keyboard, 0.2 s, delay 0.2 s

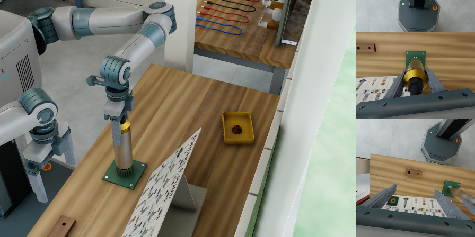R -304 952 757, 0 100 0, 35 0 94, 128. L -158 1029 1001, 0 100 0, 22 0 98, 59. Base. Camera 1221, 2 69 72, 100 -2 0

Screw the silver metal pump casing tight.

L> e24 x11
